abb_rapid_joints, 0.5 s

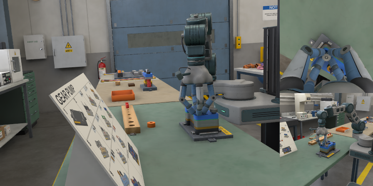R joints 38 -106 37 70 -1 72 166, 368 333 950, -1 0 -100, -13 -99 0, 18, tips 0 -18 157, 18 0 156, 0 20 157, -19 0 158. Torso joints 567. Base. Camera 657 1271 1177, -9 -98 -16, -99 10 -6
MoveAbsJ [38.3,-105.9,37.4,70.5,-0.9,72.4,165.7], vmax, fine, tool0;
g_MoveTo 18.5;
Set_thumb [0.0,-17.7,156.9];
Set_index [18.3,0.0,156.3];
Set_middle [0.0,19.8,157.3];
Set_ring [-19.2,0.0,157.9];
Set_torso [567.0];
Set_base [0.0,0.0,0.0];

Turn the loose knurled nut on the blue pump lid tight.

MoveAbsJ [38.3,-106.0,37.2,70.6,-0.3,72.1,168.8], vmax, fine, tool0;
g_MoveTo 35.8;
Set_thumb [0.0,-26.7,157.3];
Set_index [26.3,0.0,157.6];
Set_middle [0.0,28.3,156.9];
Set_ring [-28.7,0.0,157.5];
